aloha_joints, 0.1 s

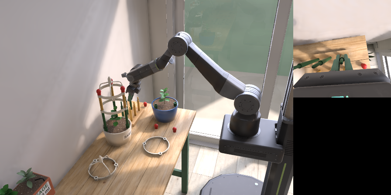R joints 5 60 59 0 40 0, 770 -131 105, 35 -3 -93, -9 -100 0, 13. Torso joints 460. Base. Camera 110 1185 988, 33 -79 -52, -94 -34 -7
[0.092, 1.056, 1.031, -0.001, 0.690, 0.003, 0.12, 0.460, 0.000, 0.000, 0.000]

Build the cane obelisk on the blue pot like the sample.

[0.092, 1.053, 1.033, -0.001, 0.691, 0.003, 0.00, 0.460, 0.000, 0.000, 0.000]
